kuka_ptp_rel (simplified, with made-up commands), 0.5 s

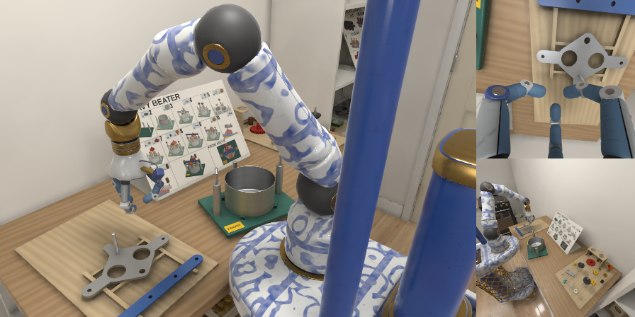R joints -63 29 -48 108 26 54 -66, 449 185 1013, 0 0 -100, 36 93 0, 29, tips 0 -25 133, 19 11 133, -18 10 133. Torso joints 584. Base. Camera -211 557 1526, 59 -66 -47, -74 -67 0

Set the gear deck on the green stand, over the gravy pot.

PTP_REL {A1 -2.35, A2 6.92, A3 3.48, A4 -5.59, A5 3.70, A6 -0.32, A7 9.17}
GRIP(26.3)
SET_thumb({thumb_x 0.0, thumb_y 1.3, thumb_z 0.1})
